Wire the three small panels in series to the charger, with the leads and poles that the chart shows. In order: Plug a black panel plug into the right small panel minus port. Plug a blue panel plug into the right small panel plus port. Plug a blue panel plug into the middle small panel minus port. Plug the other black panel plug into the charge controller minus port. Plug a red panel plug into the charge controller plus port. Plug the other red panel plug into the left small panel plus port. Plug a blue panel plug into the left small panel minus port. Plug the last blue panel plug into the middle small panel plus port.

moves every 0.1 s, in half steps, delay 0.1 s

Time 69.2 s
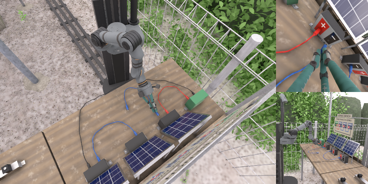C562 R540759352544564437537423448010e498654407

R517500483499498499500
R518500481
R514500485
R508500488499500499500
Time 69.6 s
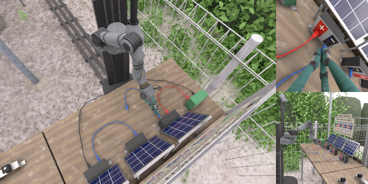C562 R543759349545564437537423448010e498654405

R508498488
R509498486
R512498487497500500500
R515500481496500498500
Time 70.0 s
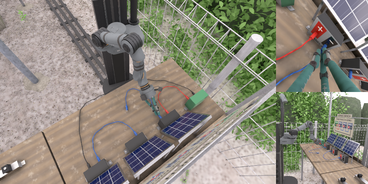C562 R544759347545563437537423449010e499655404

R520498477496500496500
R521498476496500496500
R520498477
hold
